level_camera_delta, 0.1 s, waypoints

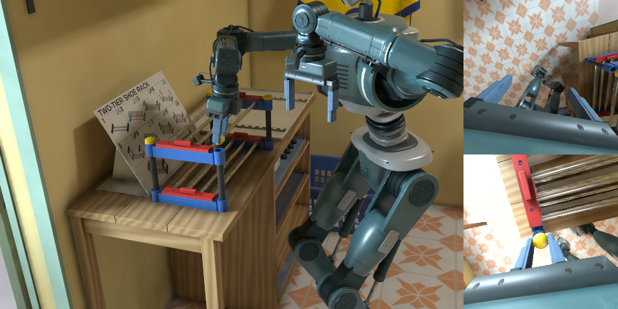R -61 556 1327, -16 98 7, 37 -1 93, 28. L 157 432 1156, 1 100 0, -68 0 73, 110. Base. Camera 784, -2 42 91, 100 5 0

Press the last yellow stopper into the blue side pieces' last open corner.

R498513495500500500492 L500500500 B499500500
